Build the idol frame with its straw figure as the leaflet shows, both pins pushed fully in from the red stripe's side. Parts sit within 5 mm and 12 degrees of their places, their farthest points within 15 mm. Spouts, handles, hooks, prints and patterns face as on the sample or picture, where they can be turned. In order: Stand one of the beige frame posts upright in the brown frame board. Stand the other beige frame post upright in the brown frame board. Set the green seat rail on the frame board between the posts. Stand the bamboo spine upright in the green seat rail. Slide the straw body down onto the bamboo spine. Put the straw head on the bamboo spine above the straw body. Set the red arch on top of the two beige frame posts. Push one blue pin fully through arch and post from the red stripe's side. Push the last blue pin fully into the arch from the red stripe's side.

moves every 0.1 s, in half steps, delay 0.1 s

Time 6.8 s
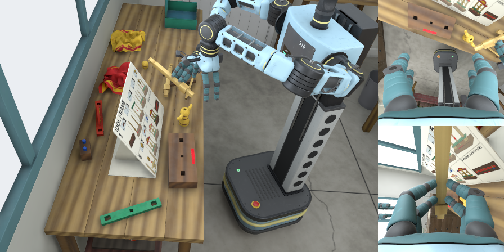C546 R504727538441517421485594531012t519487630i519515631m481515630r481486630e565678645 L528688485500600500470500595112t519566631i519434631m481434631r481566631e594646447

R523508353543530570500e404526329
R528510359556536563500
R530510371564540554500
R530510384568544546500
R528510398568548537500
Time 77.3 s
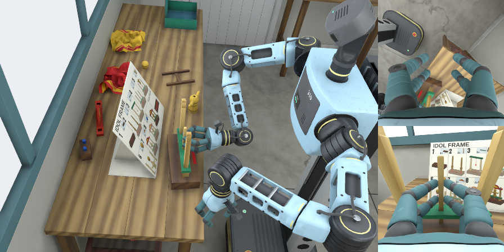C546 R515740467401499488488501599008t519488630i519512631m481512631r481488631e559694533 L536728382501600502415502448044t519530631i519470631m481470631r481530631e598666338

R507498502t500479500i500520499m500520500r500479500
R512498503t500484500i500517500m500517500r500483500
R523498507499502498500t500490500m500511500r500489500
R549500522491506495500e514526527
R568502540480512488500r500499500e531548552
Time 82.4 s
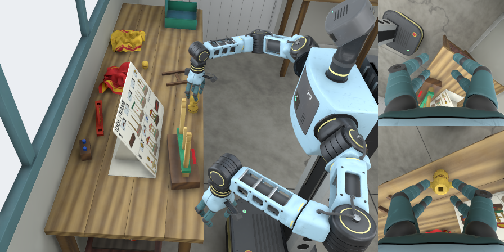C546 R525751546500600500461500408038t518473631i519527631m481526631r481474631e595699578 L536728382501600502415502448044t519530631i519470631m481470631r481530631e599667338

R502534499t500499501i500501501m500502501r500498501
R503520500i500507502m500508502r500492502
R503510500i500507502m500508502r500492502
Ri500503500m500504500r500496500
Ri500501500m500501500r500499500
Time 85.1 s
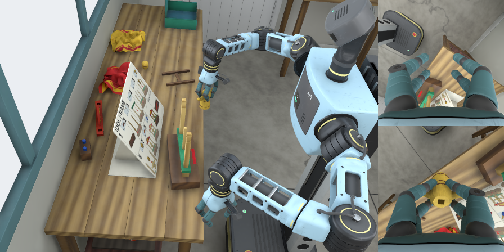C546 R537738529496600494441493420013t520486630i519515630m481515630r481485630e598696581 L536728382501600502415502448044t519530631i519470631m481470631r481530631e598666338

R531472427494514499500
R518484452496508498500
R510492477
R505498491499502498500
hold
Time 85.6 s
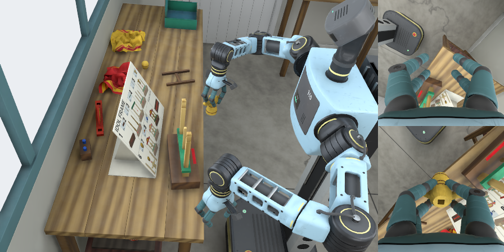C546 R542733516496600491434491425013t520486630i519515630m481515630r481485630e593700577 L536728382501600502415502448044t519530631i519470631m481470631r481530631e598666338

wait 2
R503496500 L503496500
R503484500e498482501 L503484500e498486501
R501470502e498466501 L503468500e498470501
R501454502e498452501 L501452502e498454501
R501440502e497448500 L503440500e498448501
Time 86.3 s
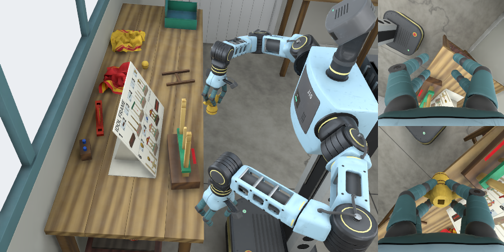C546 R542731516496600491434491425013t520486630i519515630m481515630r481485630e592697577 L536725382501600502415502448044t519530631i519470631m481470631r481530631e599664338

R503438500e496446498 L503438500e498446501
R503440500e496448498 L503440500e498446501
R503450500e499452498 L501450502e497450500
R501450502e499450498 L501450502e496450501
R501448502e500448500 L503450500e497448500
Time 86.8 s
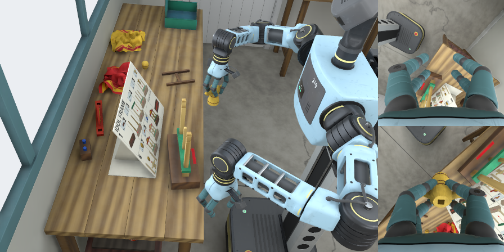C546 R542718516496600491434491426013t520486630i519515630m481515630r481485630e592686577 L536713382501600502415502448044t519530631i519470631m481470631r481530631e599653338

R503446500e499446498 L503446500e498446501
R503446500e500446500 L503446500e498446501
R503450500e500448500 L503448500e498446501
R503458500e503452500 L503458500e496448501
R501474502e503466500 L503474500e496462501
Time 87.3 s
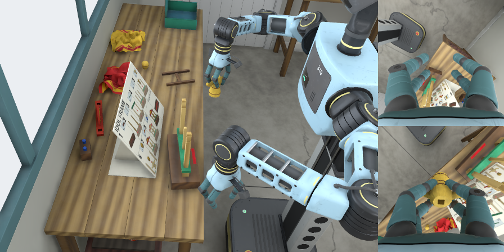C546 R542707516496600491434491426013t520486630i519515630m481515630r481485630e592674577 L536701382501600502415502448044t519530631i519470631m481470631r481530631e599642338

hold
hold
hold
R503496500 B500499501
B503496507
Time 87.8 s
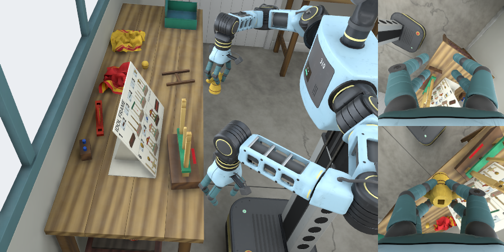C546 R542704516496600491434491425013t520486630i519515630m481515630r481485630e592670577 L536698382502600502415502448044t519530631i519470631m481470631r481530631e599637338

B507489518
L500498503 B511481531
B515474543
B519469553
B523464561
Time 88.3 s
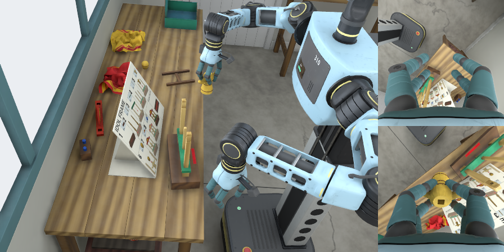C546 R532703514497600491442491419013t520486630i519515630m481515630r481485630e578670580 L540698381501600502421502439044t519530631i519470631m481470631r481530631e605637343

B525460568
B527457573
L501498502 B528456575
B529456576
B529456575
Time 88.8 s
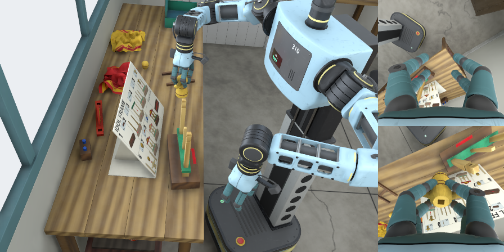C546 R506703506500600490466491406013t520486630i519515630m481515630r481485630e535670582 L550698380501600502440502420044t519530631i519470631m481470631r481530631e622637360

B527458572
B524461566
B521466558
B518471549
B514477539
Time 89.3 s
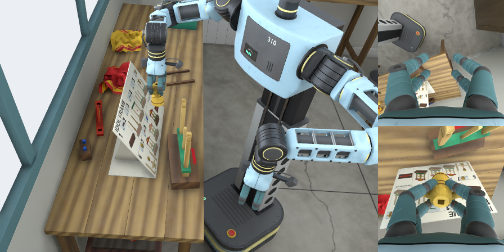C546 R484704493502600491490491401013t520486630i519515630m481515630r481485630e492670572 L558698381500600502462502408044t519530631i519470631m481470631r481530631e635637380

B510484528
B505491515
hold
hold
hold
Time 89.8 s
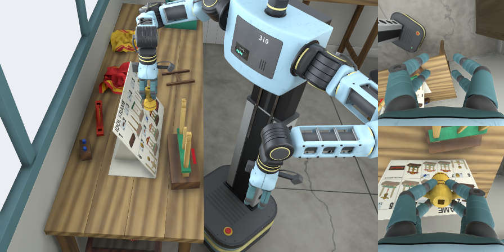C546 R479703488503600491498491400013t520486630i519515630m481515630r481485630e479670566 L561698381500600502468502405044t519530631i519470631m481470631r481530631e638637388

hold
hold
hold
hold
hold
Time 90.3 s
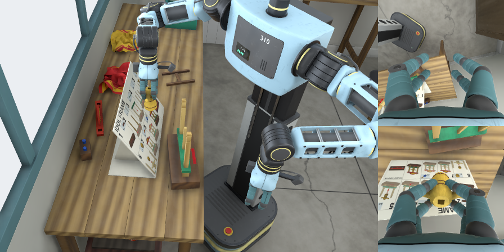C546 R480703488503600491497491400013t520486630i519515630m481515630r481485630e479670566 L561698381500600502468502405044t519530631i519470631m481470631r481530631e637637388

hold
hold
hold
R508500494
R522498482501496502500
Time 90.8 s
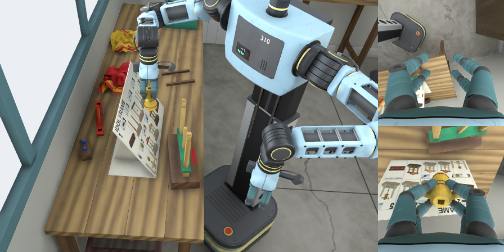C546 R480703488503600491497491400013t520486630i519515630m481515630r481485630e479670566 L561698381500600502468502405044t519530631i519470631m481470631r481530631e637637388

R550496457505492503500e483504437
R577494436509488505500e472492404
R596496421509486505500e470478383
R601498419508486504500e477468375
R590500430507488502500e484462390
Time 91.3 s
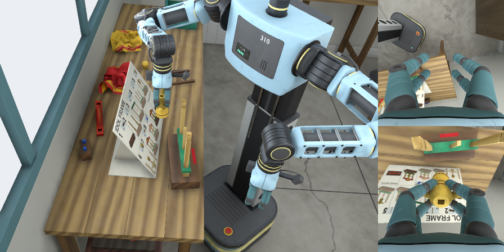C546 R493703476500600496505496400013t520486630i519515630m481515630r481485630e475669552 L561698381500600502468502405044t519530631i519470631m481470631r481530631e637637388

R574502446506490501500e492460407
R551502464e496466437
R532502479502496499500e499476460
R517502492500498497500e499488483
R507500497
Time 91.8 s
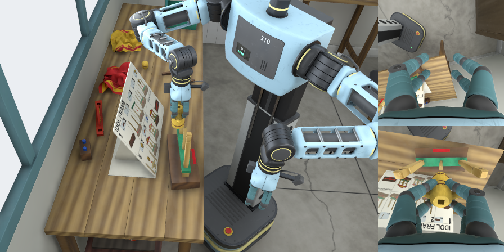C546 R506704465499600500511500401013t520486630i519515630m481515630r481485630e473662533 L561698381500600502468502405044t519530631i519470631m481470631r481530631e637637388

R504500499
hold
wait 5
R501500504
hold
hold
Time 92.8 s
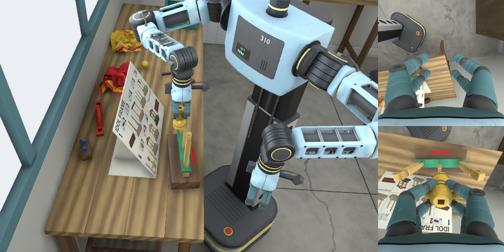C546 R507704465500600500511500401013t520486630i519515630m481515630r481485630e473661532 L561698381500600502468502405044t519530631i519470631m481470631r481530631e637637388

hold
R511502507498496501500
R520506509498492504500
R531512513497486505500
R537516514498484507500
R527516512497488505500
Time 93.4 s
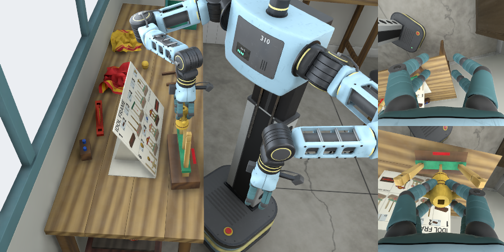C546 R511705466498600499516499401013t520486630i519515630m481515630r481485630e473662532 L561698381500600503468502405044t519530631i519470631m481470631r481530631e637637388

R516514507
R504512505
R500512503
R500514503
R500514503
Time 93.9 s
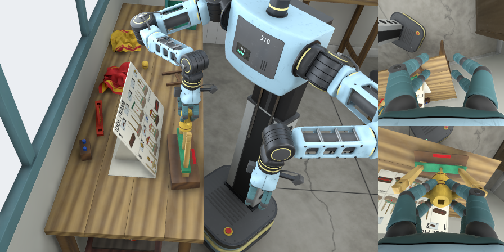C546 R513709467496600498520499402013t520486630i519515630m481515630r481485630e474664531 L561698381500600502468502405044t519530631i519470631m481470631r481530631e637637388

hold
hold
hold
hold
R500514503i500478490m500478489r500522489
R501530504t499514494
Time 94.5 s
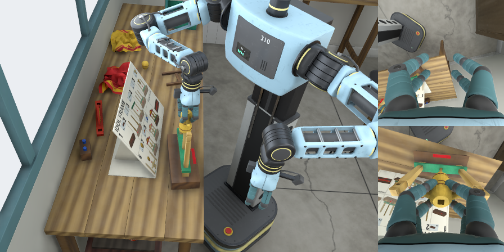C546 R513710467496600498520499402013t520486630i519515630m481515630r481485630e474664532 L561698381500600503468502405044t519530631i519470631m481470631r481530631e637637388

R501548504
R500560503
R501566502
R500568503
R501570504
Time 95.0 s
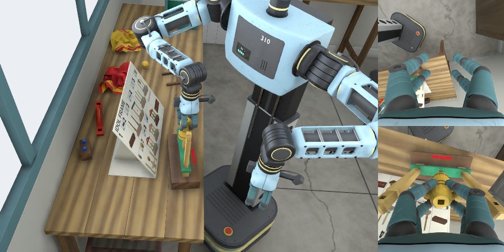C546 R513721467496600498520499402012t520487629i519515630m481515630r481485630e475668533 L561698381500600502468502405044t519530631i519470631m481470631r481530631e637637388

R501570504
R500562503
R500552503
R500540503
R501532504
